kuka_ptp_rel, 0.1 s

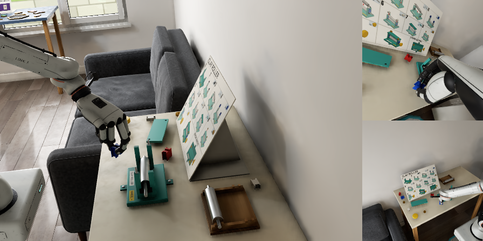R joints -37 -10 136 -65 62 87, 452 137 72, 2 -2 -100, 81 -59 3, 14, tips 22 49 176, 33 84 178, 9 84 177, -14 59 80, -31 59 72. Torso joints 394. Base. Camera 596 -1030 730, 6 89 -45, 99 -11 -8

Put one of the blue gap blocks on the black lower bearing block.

PTP_REL {A1 1.43, A2 -0.21, A3 -1.38, A4 -0.21, A5 3.50, A6 -0.96}
GRIP(0.3)
